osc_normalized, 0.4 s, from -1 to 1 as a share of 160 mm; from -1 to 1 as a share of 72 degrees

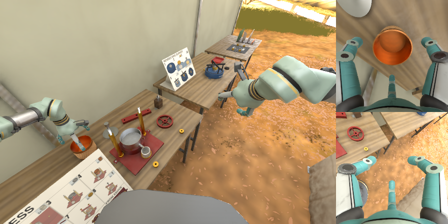R 530 -204 420, 67 2 -74, 0 -100 -2, 80, tips 0 -48 147, 41 24 147, -41 24 147. L 474 545 123, 1 0 -100, -65 -76 -1, 138, tips 0 77 147, 66 -38 147, -67 -38 147. Base. Head 6 44. Camera 108 10 737, 72 7 -69, 10 -100 0

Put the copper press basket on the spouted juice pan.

[0.000, 0.000, 0.000, 0.000, 0.000, 0.000, -0.12, 0.000, 0.000, 0.000, 0.000, 0.000, 0.000, 0.000, 0.000, 0.000, -0.004, -0.007, -0.172, -0.001, 0.007, 0.000, -0.95, 0.000, 0.000, 0.000, 0.000, 0.000, 0.000, 0.000, 0.000, 0.000, 0.000, 0.000, 0.000, 0.000, 0.000]
